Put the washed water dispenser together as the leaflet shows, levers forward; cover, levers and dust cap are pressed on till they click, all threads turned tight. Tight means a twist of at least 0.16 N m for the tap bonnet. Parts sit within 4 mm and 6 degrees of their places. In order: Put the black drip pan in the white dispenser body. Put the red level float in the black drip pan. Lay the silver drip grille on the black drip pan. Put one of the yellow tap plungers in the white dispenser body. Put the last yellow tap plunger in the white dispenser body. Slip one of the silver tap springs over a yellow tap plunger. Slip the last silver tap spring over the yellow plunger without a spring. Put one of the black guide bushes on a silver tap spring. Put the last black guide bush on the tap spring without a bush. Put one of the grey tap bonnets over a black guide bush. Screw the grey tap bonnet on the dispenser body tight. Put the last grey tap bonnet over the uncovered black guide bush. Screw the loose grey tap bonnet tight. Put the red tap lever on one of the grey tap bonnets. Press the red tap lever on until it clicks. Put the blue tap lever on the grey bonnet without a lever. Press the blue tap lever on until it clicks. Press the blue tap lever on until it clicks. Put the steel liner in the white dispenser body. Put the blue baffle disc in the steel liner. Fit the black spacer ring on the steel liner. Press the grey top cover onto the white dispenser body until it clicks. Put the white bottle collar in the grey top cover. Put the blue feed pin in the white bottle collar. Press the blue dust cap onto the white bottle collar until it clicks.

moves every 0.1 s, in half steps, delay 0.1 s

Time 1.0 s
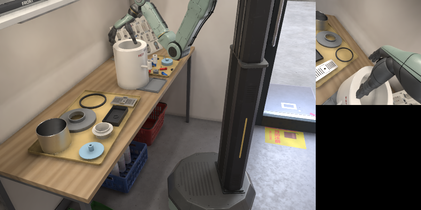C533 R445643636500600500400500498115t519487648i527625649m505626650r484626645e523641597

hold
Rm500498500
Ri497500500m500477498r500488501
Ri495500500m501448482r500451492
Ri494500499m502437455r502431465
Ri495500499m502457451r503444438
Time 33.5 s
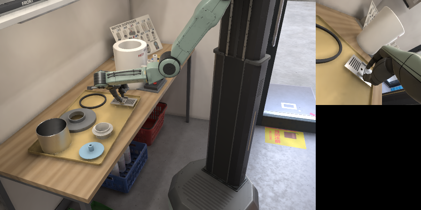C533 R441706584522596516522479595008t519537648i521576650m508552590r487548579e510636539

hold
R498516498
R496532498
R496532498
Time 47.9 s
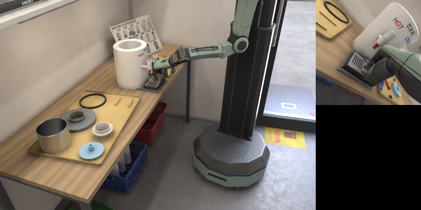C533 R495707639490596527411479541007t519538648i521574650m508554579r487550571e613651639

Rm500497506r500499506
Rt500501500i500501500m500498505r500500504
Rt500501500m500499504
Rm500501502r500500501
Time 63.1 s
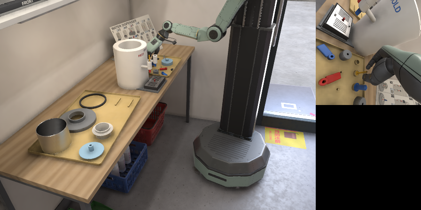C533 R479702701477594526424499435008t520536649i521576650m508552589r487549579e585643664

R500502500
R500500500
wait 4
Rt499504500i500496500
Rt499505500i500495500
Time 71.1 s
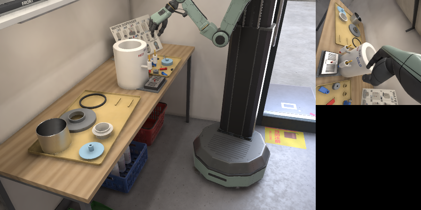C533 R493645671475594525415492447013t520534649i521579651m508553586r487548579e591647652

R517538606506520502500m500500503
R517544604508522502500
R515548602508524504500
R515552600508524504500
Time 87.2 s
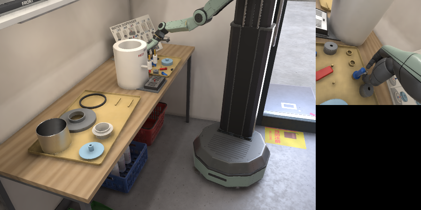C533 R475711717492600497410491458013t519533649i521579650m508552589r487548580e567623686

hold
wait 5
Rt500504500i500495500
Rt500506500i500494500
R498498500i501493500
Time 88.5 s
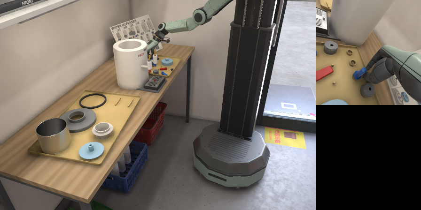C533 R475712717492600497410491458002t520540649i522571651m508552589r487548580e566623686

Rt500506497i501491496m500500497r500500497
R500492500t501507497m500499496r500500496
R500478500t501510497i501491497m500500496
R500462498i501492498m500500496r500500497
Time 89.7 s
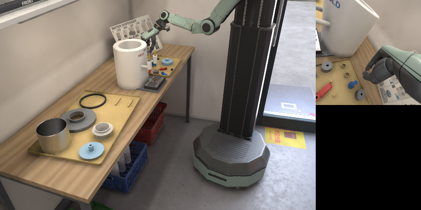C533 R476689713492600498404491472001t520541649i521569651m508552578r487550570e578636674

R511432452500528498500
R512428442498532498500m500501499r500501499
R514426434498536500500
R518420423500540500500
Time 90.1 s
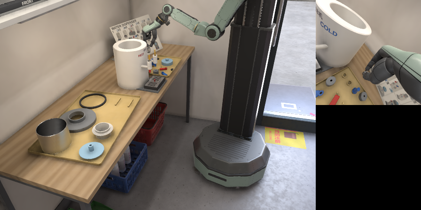C533 R479671701491600500400491496002t520541649i521569651m508554576r487551568e584642665

R520418415500542498500
R520420411500544498500
R519424407500542498500
R519428405498540498500
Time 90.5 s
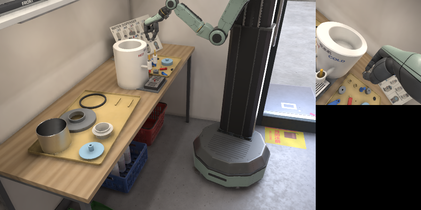C533 R483653683491600503404491528002t520541649i521569651m508554575r487551567e587645654

R519438407498538498500
R520454411500532498500
R518482423500524498500
R512512440500518498500
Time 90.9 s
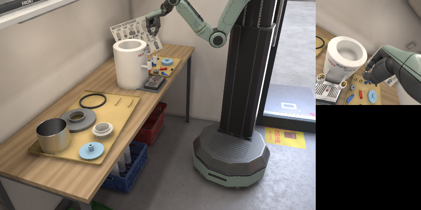C533 R488640663492600505416490554002t520541649i521569651m508554575r487551567e583644644

R509536458500514498500
R505554476500512498500
R502554490498510498500
R500544496
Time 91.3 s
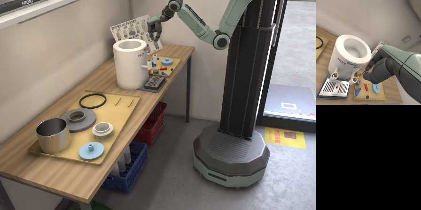C533 R490647654493600506423491564002t520541649i521569651m508554575r487551567e587646639

R500526498
R500512500
hold
hold
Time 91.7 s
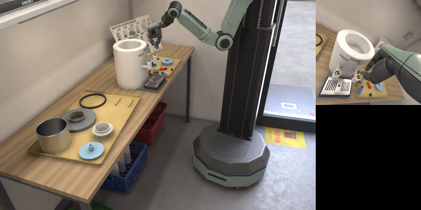C533 R490653653494600505425492565002t520541649i521569651m508554575r487551567e591647639

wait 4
R500500500
R498504502502500500500
R498510504
R500512502
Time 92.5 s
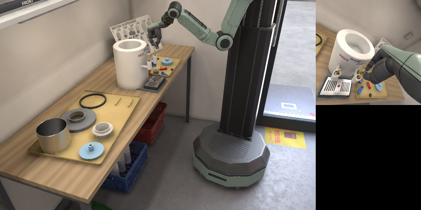C533 R490654653494600506425491565002t520541649i521569651m508554575r487551567e591647639

R500510500
R500510500
R500510500
R500510500
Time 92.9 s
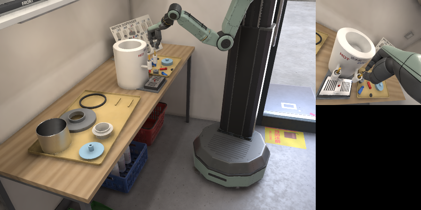C533 R490656654494600506425491565002t520541649i521569651m508554575r487551567e592647639

R500510500
R502510500
R502510500
R500512500
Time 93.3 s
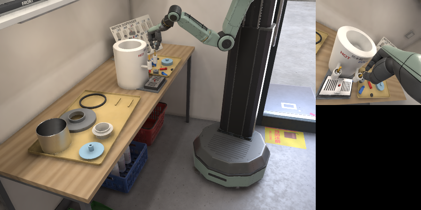C533 R490659654494600506425491565002t520541649i521569651m508554575r487551567e593648640

R500512500
R500510500
R500510500
R500510500
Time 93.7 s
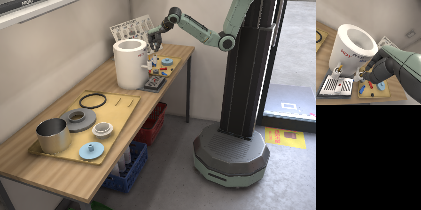C533 R490661654494600506425491565002t520541649i521569651m508554575r487551567e594648640

R500510500
R500510500
R500510500
R502510500
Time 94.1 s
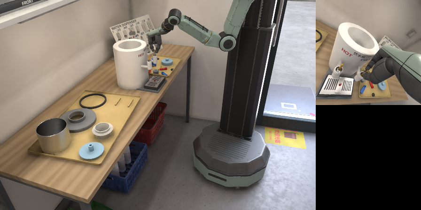C533 R490664654494600506425491565002t520541649i521569651m508554575r487551567e595648640

R502510500
R500512500
R500512500
R500510500
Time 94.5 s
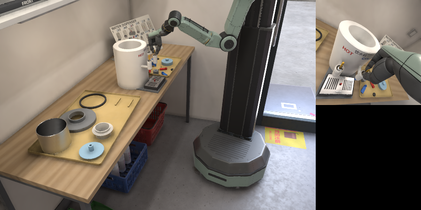C533 R490666654494600506425491565002t520541649i521569651m508554575r487551567e597649640

R500506500
hold
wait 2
Rt501504499i501496499
R500498500t501500500i500499500
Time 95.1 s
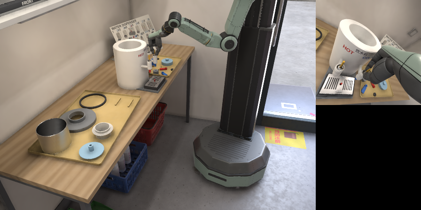C533 R490667654494600506425491565002t520541649i521569651m508554575r487551567e597649640

Rt500499500i500501500
R500496500
R500486500t500499500i500501500
R500472500i500501500
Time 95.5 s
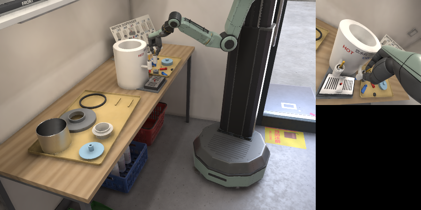C533 R490667654494600506425491565004t520539649i521571651m508554575r487551567e597649640

R500466500t499495500i499505500m500500501r500500501
R500466500t500495500i499507500m500500502r500498506
R500460500500502500500m500498508
R500452502500504500500t500500499m500499505r500499507
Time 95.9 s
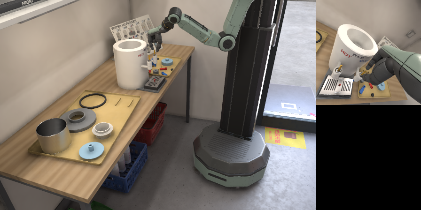C533 R490660654493600506425491565011t519535649i521575651m508554576r487551569e594648640

R500448508500506500500t500501500i500500499m499499508r500499506
R500452514500506498500m499500506r500499505
R500472512m500500506r500499503
hold
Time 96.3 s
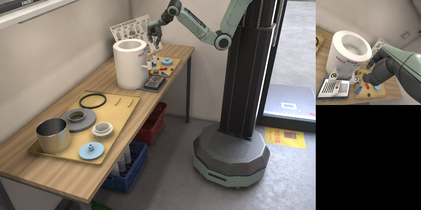C533 R490649655494600506427491568011t520535649i521577650m508552586r487549578e588646639

Rm500500502r500500501
hold
hold
Rt500495501i499507502
Rt499481503i498523503
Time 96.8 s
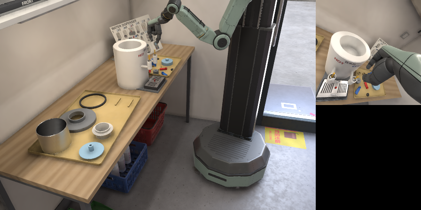C533 R490648656494600506427492568011t520535649i521578650m508552589r487548580e587646639

Rt500465501i499533501
Rt500462498i500537496
Rt501472496
hold
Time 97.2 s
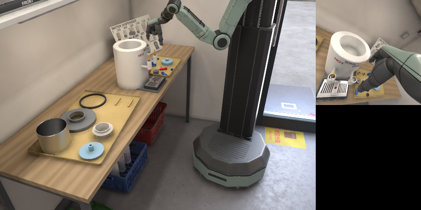C533 R490648656494600506427492568071t519496650i519619650m508552589r487548580e587646639

hold
hold
hold
Rt500501500i500494501
Rt500505501i500490501
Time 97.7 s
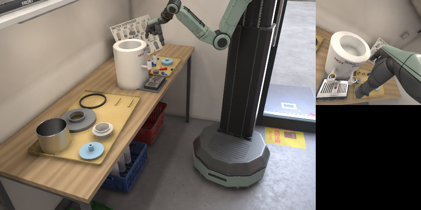C533 R490648656494600506427492568082t520487648i520624649m508552589r487548580e587646639

Rt500508501i500489501
Rt500509501i500490501
Rt500510500i500490500
Rt499510500i500489498
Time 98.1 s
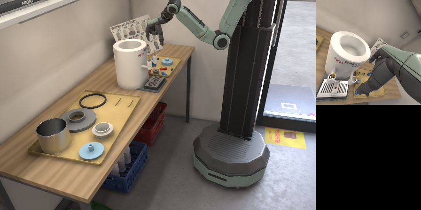C533 R490648656494600506427492568065t520497649i520609650m508552589r487548580e587646640

Rt499510500i500490492
Rt500509498i501491487
Rt500510492i502491484
Rt501510486i502491489
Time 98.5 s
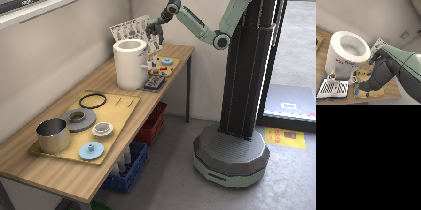C533 R490648656494600506427492568043t520511648i521594639m508552589r487548580e587646640

Rt502510483i502491495
Rt502509488i501497499
Rt501509494i500497500
Rt500503500i500499499
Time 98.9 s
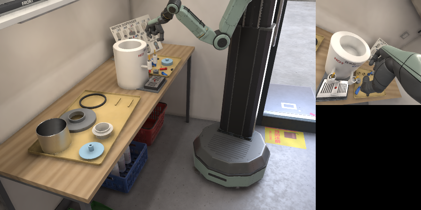C533 R490648656494600506427492568027t522523631i523585631m508552589r487548580e587646640

Rt499498502i500496499m500500499r500500498
Rt500496499i500498500m500500501r500500501
Rt500500498i500498500m500500501r500500501
Rt501505498r500500501
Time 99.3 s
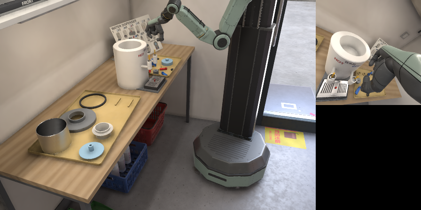C533 R490648656494600506427492568024t522524629i523582630m508552589r487548580e587646639

hold
Rt500505500
Rt500501500i500498500m500500499r500500499
Rt500502499i500496499m500500497r500500497
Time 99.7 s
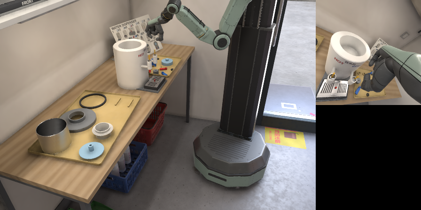C533 R490648656494600506427492568018t522530628i523581630m508552590r487548580e587646640

Rt500501500i500501500m500501500r499500500
Rm500500501r500500501
R500502504
R503514526500504500500
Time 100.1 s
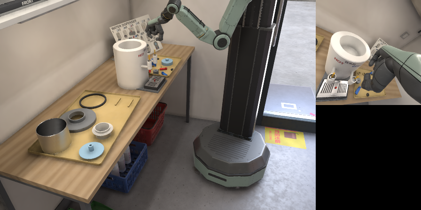C533 R490648656494600506427492568017t522531628i523581630m508553589r486548579e587646639

R503528554500508500500
R504538580500512500500
R505542596500516500500
R505544602498518500500
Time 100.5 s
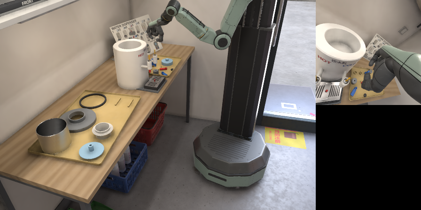C533 R491654667495600506431492572017t522531628i523582630m508552589r487548580e589647643

R505544604500522500500
R505544604500524500500
R505544604500524500500
R507544604500524500500
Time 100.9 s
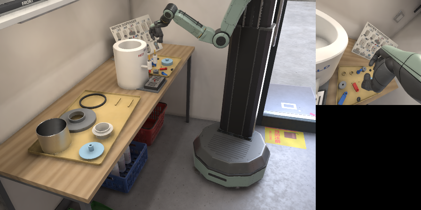C533 R492665693497600505445494584017t522531628i523582630m508552589r487548580e590647648

R505544604500526500500
R505546604502526502500
R505550602502526502500
R505554598500526500500
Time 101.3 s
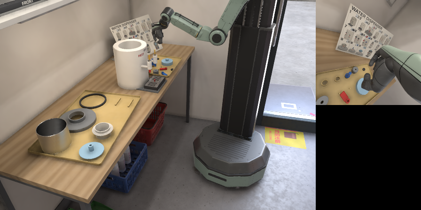C533 R493676716498600505462495593017t522531628i523582630m508552589r487548580e587645655

R505560596500524500500
R502568590502522500500
R502576580502522502500
R504582560502518502500
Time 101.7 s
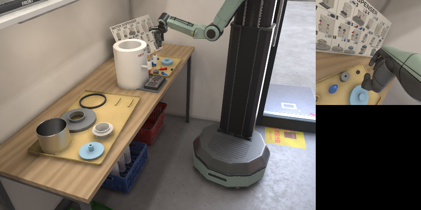C533 R494688734500600504478496597017t522531628i523582630m508552589r487548580e581641663

R503584542502514500500
R501576524502512500500
R498560512502508502500
R500546504502504502500
